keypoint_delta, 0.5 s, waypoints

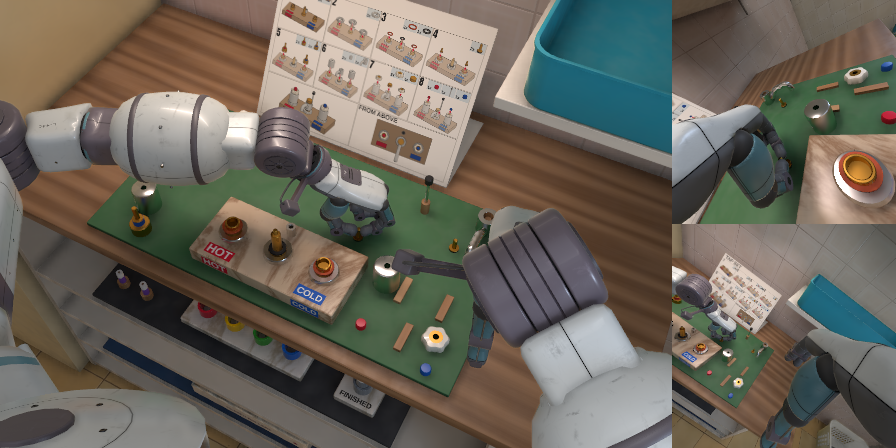R 169 678 403, 0 100 0, 39 0 92, 119, tips 21 -14 152, 30 130 154, 6 130 155. L 29 1019 740, 1 100 0, -99 1 -11, 0, tips 24 -45 132, 28 -68 134, 9 -53 90. Base. Camera 1043, -1 80 60, 100 1 0

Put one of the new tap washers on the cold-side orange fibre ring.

R500500500 L496470494t500494499i500505499m500500493 B500500500
